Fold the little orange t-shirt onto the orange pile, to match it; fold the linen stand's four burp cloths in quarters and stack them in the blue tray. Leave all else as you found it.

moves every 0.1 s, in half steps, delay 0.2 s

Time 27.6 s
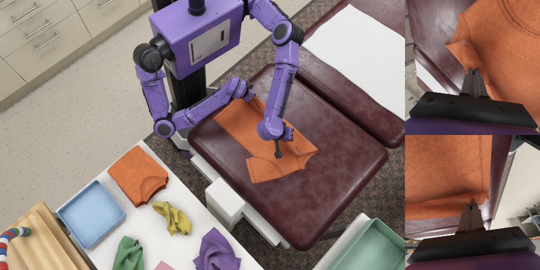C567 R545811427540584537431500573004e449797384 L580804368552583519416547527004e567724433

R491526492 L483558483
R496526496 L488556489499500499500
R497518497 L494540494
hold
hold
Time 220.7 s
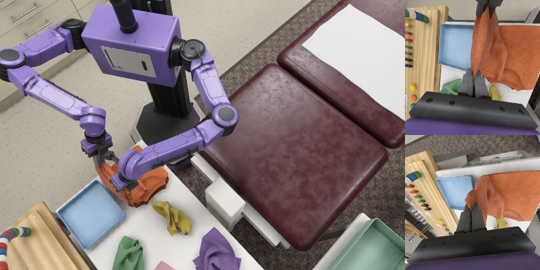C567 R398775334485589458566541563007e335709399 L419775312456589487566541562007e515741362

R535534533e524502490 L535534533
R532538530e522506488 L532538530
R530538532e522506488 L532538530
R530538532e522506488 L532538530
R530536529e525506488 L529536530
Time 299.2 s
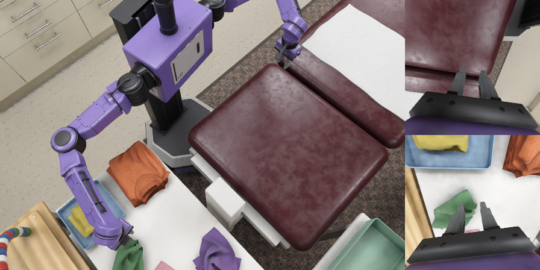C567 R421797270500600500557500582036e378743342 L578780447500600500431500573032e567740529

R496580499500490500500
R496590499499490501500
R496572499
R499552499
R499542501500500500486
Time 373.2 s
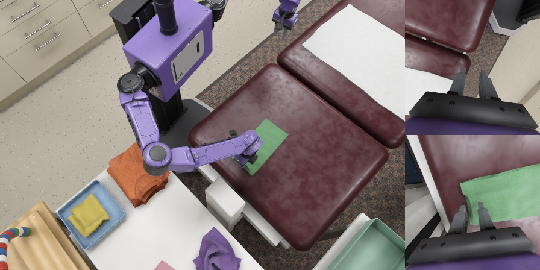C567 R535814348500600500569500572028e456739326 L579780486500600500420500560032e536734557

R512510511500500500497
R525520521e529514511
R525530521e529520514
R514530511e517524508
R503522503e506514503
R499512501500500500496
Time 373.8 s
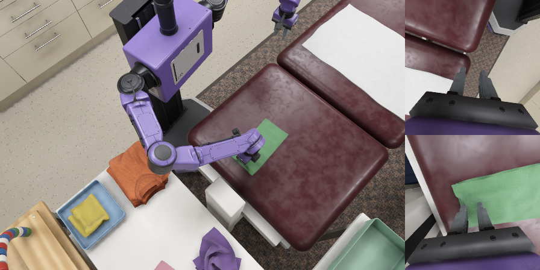C567 R538818351499600500569500572025e460742327 L580780486500600500420500560032e536734557

hold
R503502503500500500500
hold
R501502501501500499495
hold
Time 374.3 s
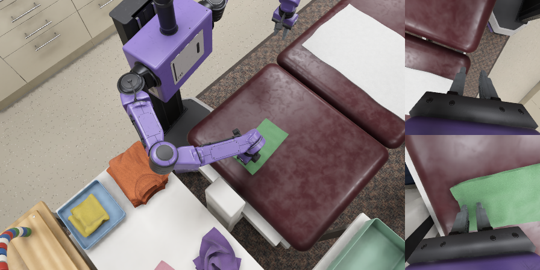C567 R538819351499600500569501572021e461743328 L579780486500600500420500560032e536734557

R501502501
R501502501500500500500
R501502501500500500496
hold
R500502500500500500494
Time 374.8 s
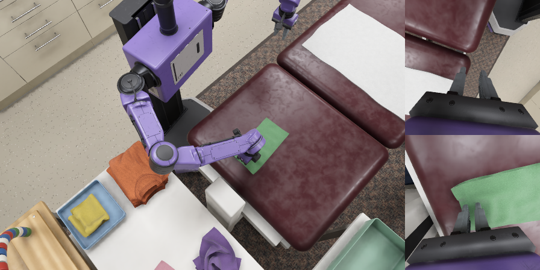C567 R539819351500600500569500572012e461743328 L579780486500600500420500560032e536734557

R501502501500500500494
hold
hold
hold
hold
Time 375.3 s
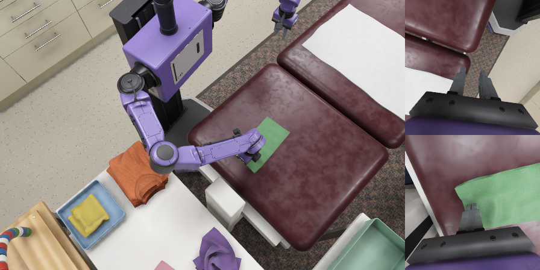C567 R539819351500600500569500572002e461743328 L579780486500600500420500560032e536734557

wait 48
R499494499500500500511
R497488497500500500525
R494482494501500499500
R494480494504500496516
R493480493506500494500
R493482493506500494500
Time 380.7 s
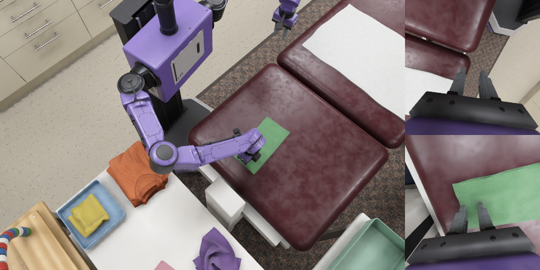C567 R538818351500600500569500572040e460741327 L580780486500600500420500560032e536734557

hold
hold
hold
hold
R499510499499500501500
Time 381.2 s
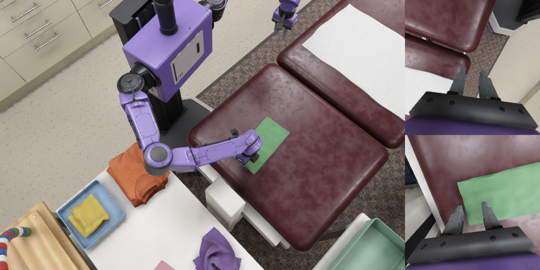C567 R537815350503600503569496572043e457741326 L580780486500600500420500560032e536734557

R497520500
R496530499497500503500e506514503
R496530499496500504500e506516503
R499522499
R501510501499500501494
R504504504
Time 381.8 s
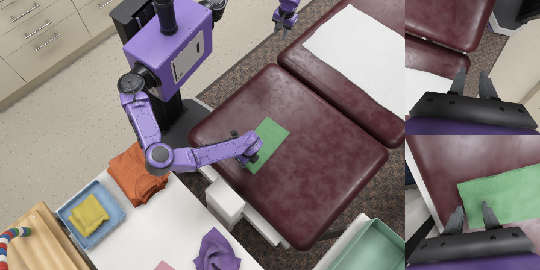C567 R537819350501600501569498572043e458743326 L579780486500600500420500560032e536735557

R506504506500500500488
R504504507
R504504507500500500482
R504504507
R506504506500500500493
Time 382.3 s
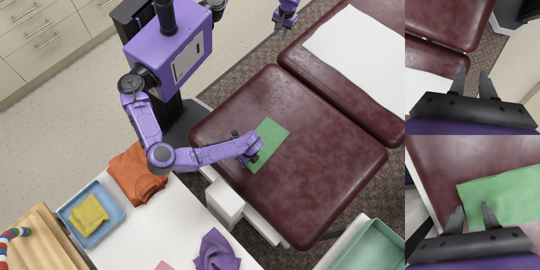C567 R538820351501600501569498572035e459743327 L579780486500600500420500560032e536735557

R506504506
R506504506500500503494
R506504506
R506504506500500500494
R504504504500500500494
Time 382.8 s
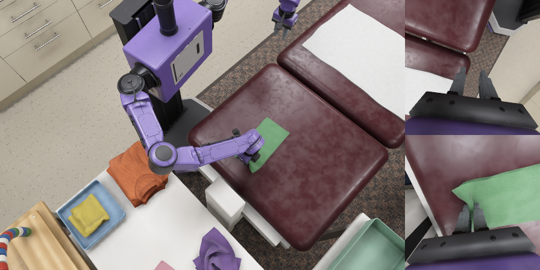C567 R539820352501600501569499572012e461743328 L579780486500600500420500560032e536735557

R502504504500500500495
R500504503500500500495
R501504501500500500495
hold
hold
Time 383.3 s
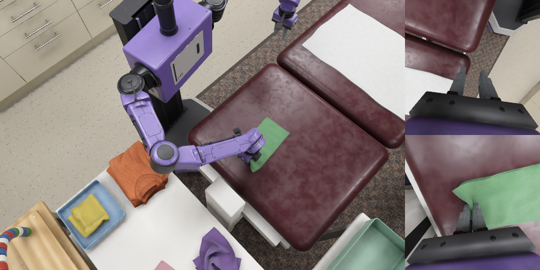C567 R540820353501600501569499572009e462743328 L579780486500600500420500560032e536735557

hold
R504484504
R509464508
R513444512499500501500e511476505
R513436515e513474507
R510426521499502501500e510464507
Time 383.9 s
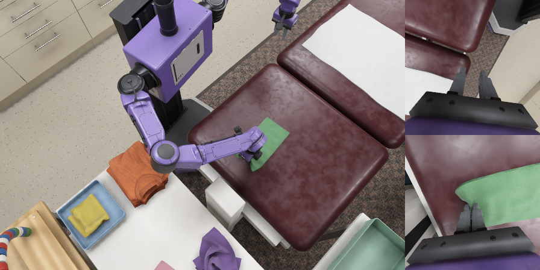C567 R541815354501600501569499572007e463740328 L580780486500600500420500560032e536735557

R508418527e511458508
R508410532e510452510
R506406534500502500500e509450511
R506406537500504500500e513448515
R505404538e512448517
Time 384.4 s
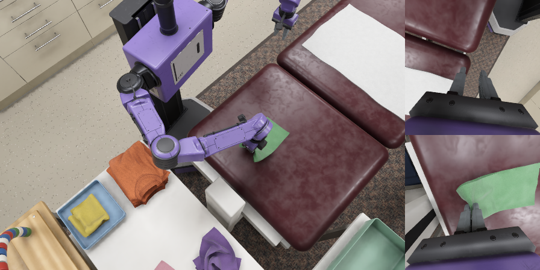C567 R543798359500600500570500572007e465731330 L579780486500600500420500560032e536734557

R506404537e510448518
R502406535500502500500e509448520
R485408527499502499500e492448511
R468412519496502496500e472446503
R454412514493502493500e455448495
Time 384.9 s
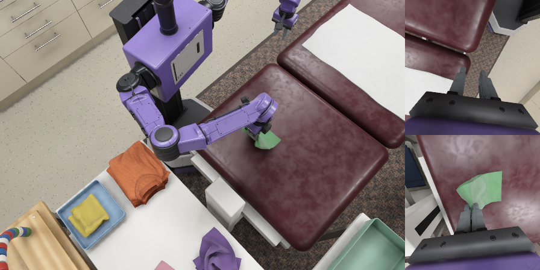C567 R543777367501600499571500570007e466720333 L580780486500600500420500560032e536734557

R448412511491502492500e453450497
R448412511491502492500e452452498
R449414510493502493500e451450503
R449414510493502493500e451452505
R451418511493502493500e453454508
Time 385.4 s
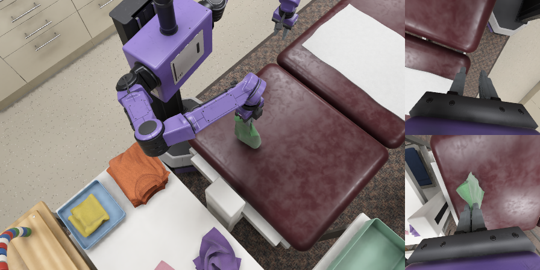C567 R533758369507600493572500569007e456709333 L579780486500600500420500560032e536734557

R465442508e469470506
R482470505
R494492500
hold
hold
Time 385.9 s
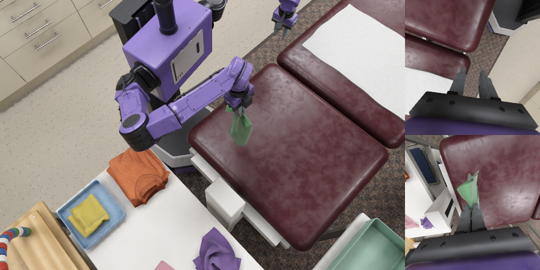C567 R526747371510599490573500569007e450703334 L579780486500600500420500560032e536734557

hold
hold
hold
hold
hold
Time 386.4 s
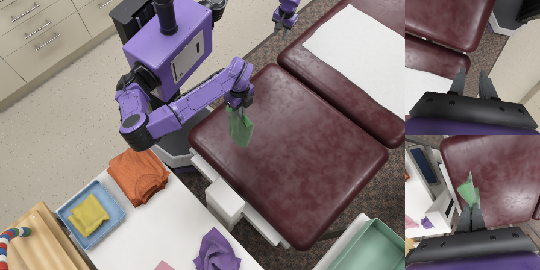C567 R526747371509599490573500569007e449703334 L579780486500600500420500560032e536734557

hold
hold
hold
hold
hold
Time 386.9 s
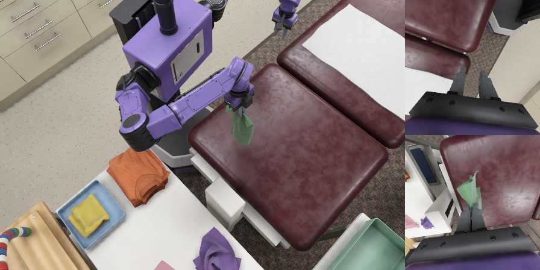C567 R526747371509599490573500569007e450703334 L579780486500600500420500560032e536734557

hold
hold
hold
hold
hold
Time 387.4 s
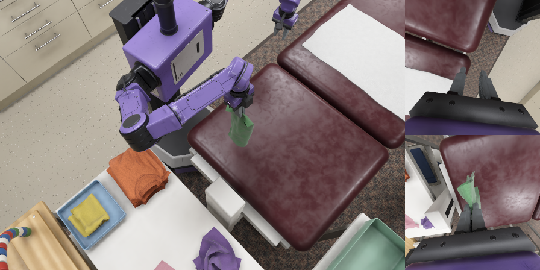C567 R527747371509599490573500569007e450703334 L579780486500600500420500560032e536734557

hold
hold
hold
hold
hold
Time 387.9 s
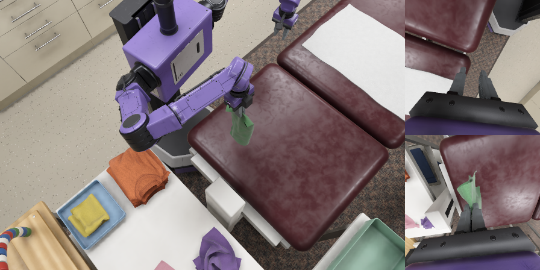C567 R527747371509599490573500569007e450703334 L579780486500600500420500560032e536734557

hold
hold
hold
hold
hold
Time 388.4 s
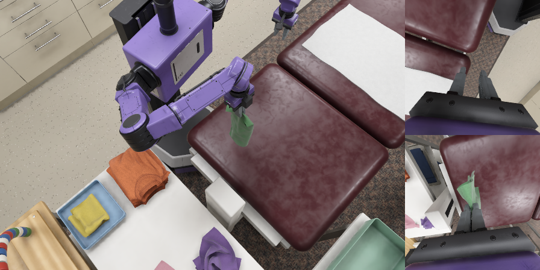C567 R527747371509599490573500569007e450703334 L579780486500600500420500560032e536734557

hold
hold
hold
hold
hold
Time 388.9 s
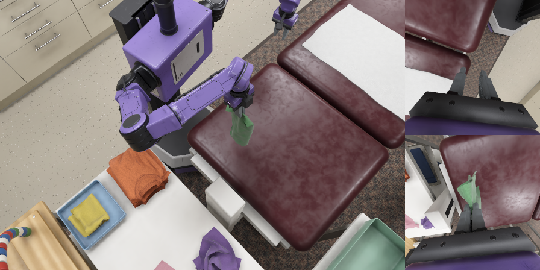C567 R527747371509599490573500569007e450703334 L579780486500600500420500560032e536734557

hold
hold
hold
R496498496
R473492479497500497500
R445486462497500494500
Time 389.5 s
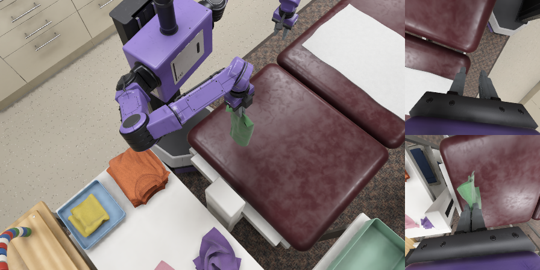C567 R526747371509599490573500569007e449703334 L580780486500600500420500560032e536734557

R424482447496500490500e407520470
R415482441496500490500e397530468
R414482440496500490500e395536474
R417482440496500493500e396538481
R417482440496500493500
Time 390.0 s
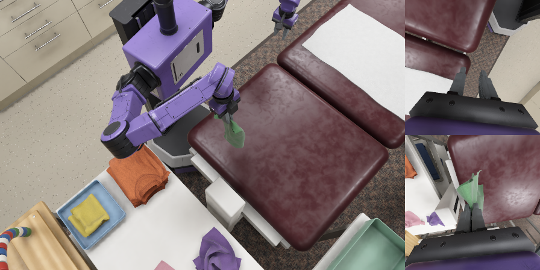C567 R512744361516598487573497569007e431708329 L579780486500600500420500560032e536734557

R415482438496500493500
R415486433493500493500
R413490426490500496500
R415494421489500497500
R416496420489502497500
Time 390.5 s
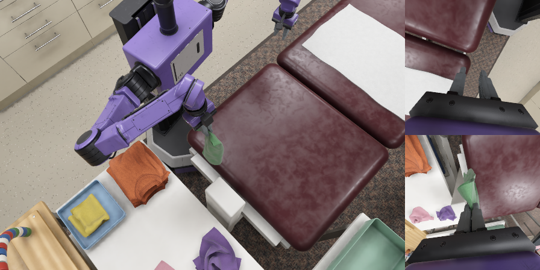C567 R494741347522596483572496569007e409718328 L579780486500600500420500560032e536734557

R416496420489502497500
R415496418490502499500
R419496420489502503500
R427498420489502506500
R432500421490502507500
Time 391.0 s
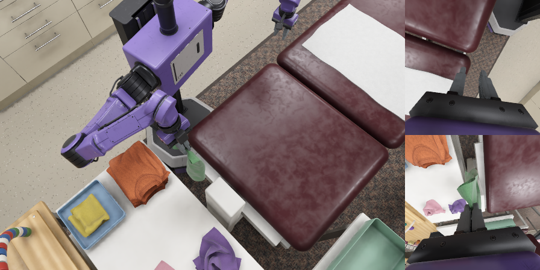C567 R476740330524594476573499569007e393733331 L579780486500600500420500560032e536734557

R433500419492502509500
R433500419492502509500
R433500419492502509500
R433500419490502507500
R430500422492504509500e472520520
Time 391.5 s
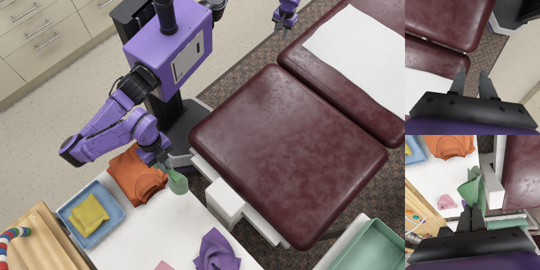C567 R462740313519593470573507568007e387742335 L579780486500600500420500560032e536734557

R421500430493504510500e471510525
R411498440496504513500e462502531
R403498446500502514500e464498532
R400498448500502514490e461494535
R401498450503502514500e465490533
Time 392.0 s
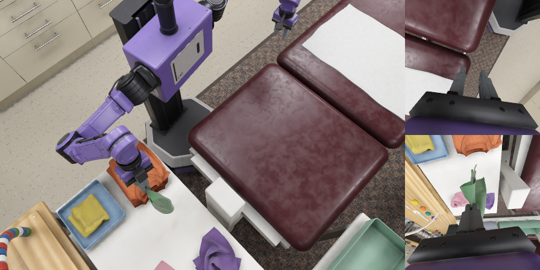C567 R445740299512593466574514566004e380745340 L579780486500600500420500560032e536734557

R401500450502502513500e471488530
R401500450503502514500e475486526
R401500450500502514500e476486525
R401500450500502514500e482490522
R401500453502502513500e482488519
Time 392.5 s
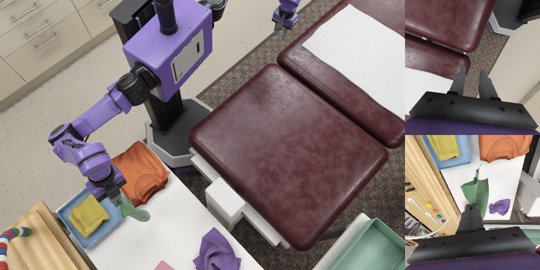C567 R423740289502595469573520566003e374743347 L579780486500600500420500560032e536734557

R406504465504502510500e482490522
R410512481507502510500e477490527
R414516492509502508500e475492532
R414518498510502507500e477486536 Le499498501
R414518498509502505500e478484534
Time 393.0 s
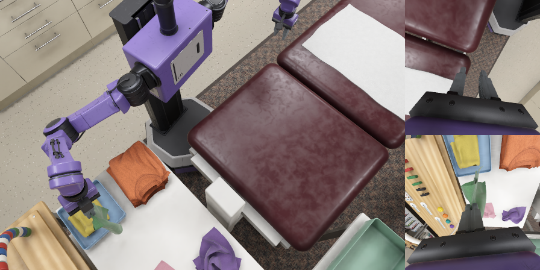C567 R404741282495596473572522566003e370741352 L579780486500600500420500560032e536734557

R416518498510502504500e481482532
R416518498510500504500e484482529
R416518498511500505500e485478530
R415520496510500507500e488478524
R414518498510502507500e489476523 Le499508501
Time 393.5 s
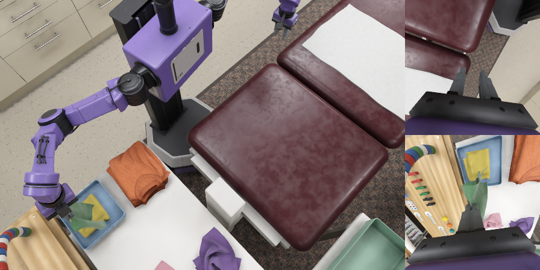C567 R385746282492598481572519567003e366737359 L579780486500600500420500560032e536734557

R416518498510502507500e493476519
R421518499509502505500e495476517
R445512500e496482513
R470506499
hold
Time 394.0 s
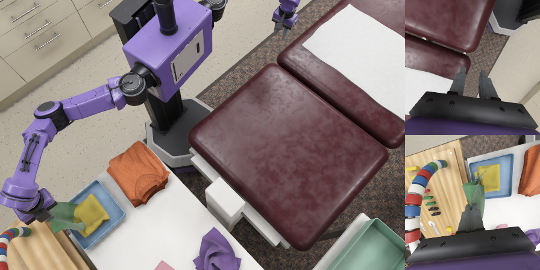C567 R368750281488599488572517568003e365732363 L579780486500600500420500560032e536735557

R499498499501500501500
R500498500
hold
hold
hold
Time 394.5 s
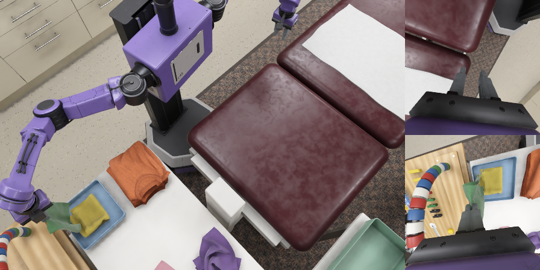C567 R367750281487599489572517568003e365731363 L579780486500600500420500560032e536735557

hold
hold
hold
hold
hold
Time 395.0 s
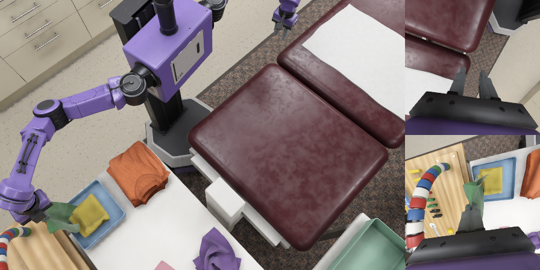C567 R367750281487599489572517568003e365731363 L579780486500600500420500560032e536735557

hold
hold
hold
hold
hold
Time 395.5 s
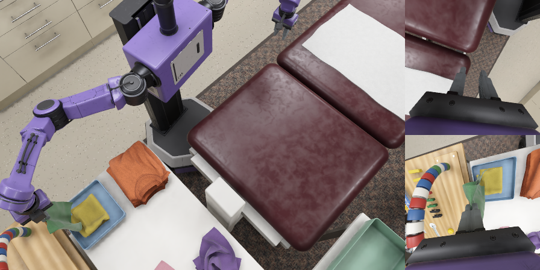C567 R367750281487599489572517568003e365731363 L579780486500600500420500560032e536735557

hold
hold
R503512503501500499500
R507526507504500496500
R519542518
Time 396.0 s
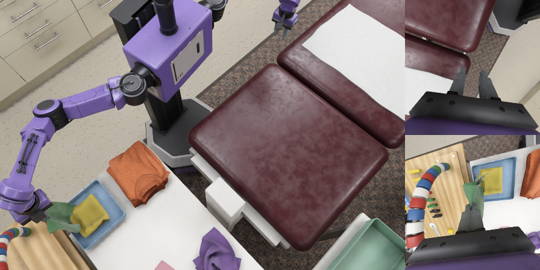C567 R367750281488599489572517568003e365731363 L579780486500600500420500560032e536735557

R530552529
R539558537
R543560541
R543560541e485528536
R543560541e487532534
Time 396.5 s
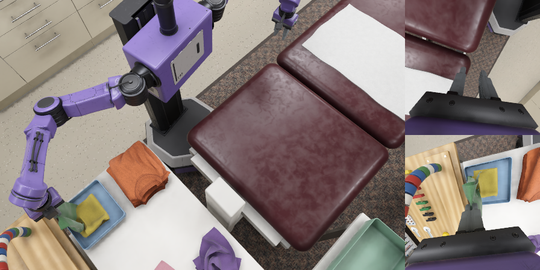C567 R373761287489599490572515568003e362735369 L579780486500600500420500560032e536735557

R543560541
R542560543501500499500
R543560541
R542560540
R542560540
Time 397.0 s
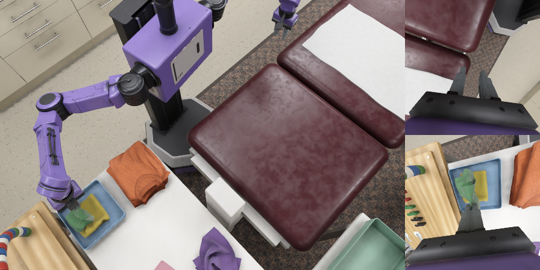C567 R383774296489599490572515568003e359741377 L579780486500600500420500560032e536734557

R539556537
R529540528
hold
hold
hold
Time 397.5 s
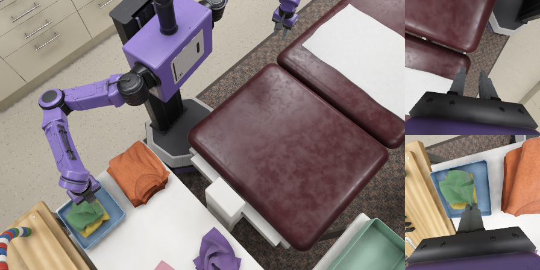C567 R390784303489599490572514568003e358745382 L579780486500600500420500560032e536734557

hold
R500474500500500497500
R501450499497500494500
R503430497497500492500e500478494
R503424497497500492500e498480493
R503424497497500492500e501472496
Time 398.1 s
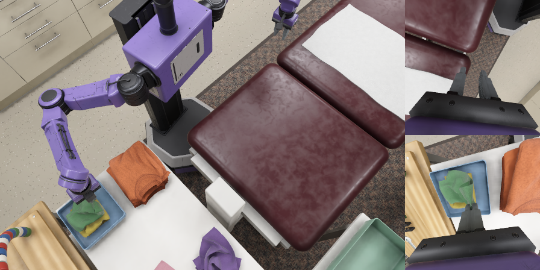C567 R390779302491599490572513568003e358742382 L579780486500600500420500560032e536735557

R503424497497500492500e501470496
R507428504498500493500
R516430512498498493500
R520432517498498493500
R523432519498500493500
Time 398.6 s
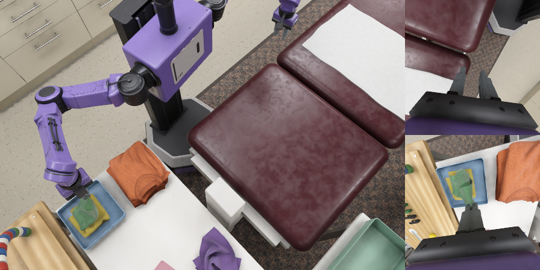C567 R391763302497599488573510567003e359736381 L579780486500600500420500560032e536734557

R522432518498500493500
R522436518498500493500
R516456512
hold
hold
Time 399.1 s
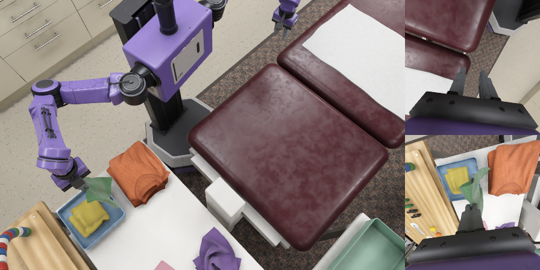C567 R396749306502599486573508568003e359727383 L579780486500600500420500560032e536734557

hold
R500500500
hold
hold
R493516493
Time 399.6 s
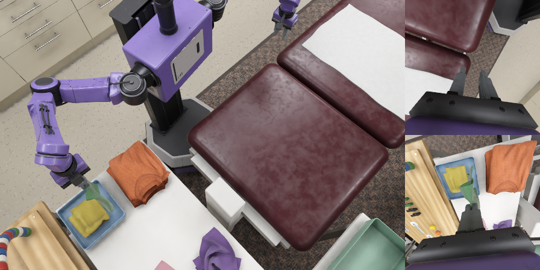C567 R396747307503599486573507568003e359727383 L579780486500600500420500560032e536734557

R486534486
R480548481e497540489
R477550478
R471548472501500501500
R465544467
